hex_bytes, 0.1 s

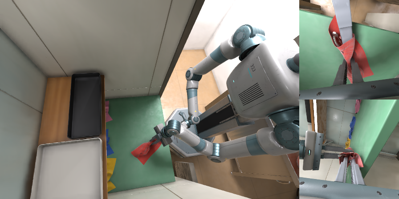R 218 1022 172, -87 7 -48, 3 99 10, 12. L 140 1025 137, -33 93 -18, 48 0 -88, 13. Base. Camera 1850, 11 91 40, 99 -12 0

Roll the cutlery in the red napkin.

7FC8037A7800800800E75800800800800800800EB9800800800
